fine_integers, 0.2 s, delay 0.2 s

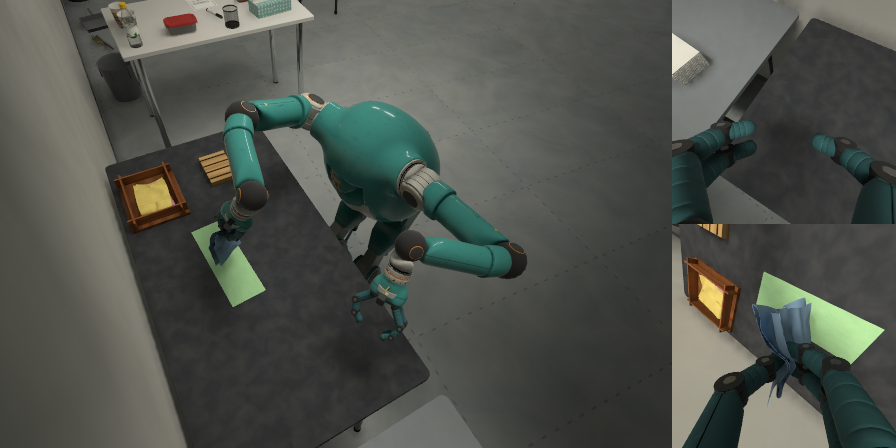R 583 -51 207, 15 -47 -87, -23 84 -49, 0, tips 0 -7 147, 12 6 148, -12 6 148. L 498 422 188, 57 12 -82, 20 -98 0, 56, tips 0 37 134, 12 -36 136, -12 -36 136. Base. Camera 894 642 1136, -46 -42 -78, -71 70 4
58269,-5113,20669,-3969,29269,-7648,0,0,-657,14660,1152,568,14787,-1151,567,14762,49780,42233,18848,-29220,-2965,-9295,5559,0,3667,13437,1151,-3632,13603,-1152,-3572,13569,0,0,0

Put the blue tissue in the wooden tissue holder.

58643,-12171,20606,-2818,29516,-8014,0,0,996,13879,1151,-697,14211,-1152,-672,14169,49783,42229,18852,-29219,-2966,-9294,5562,0,3756,13425,1151,-3598,13544,-1152,-3592,13576,3,-6,0
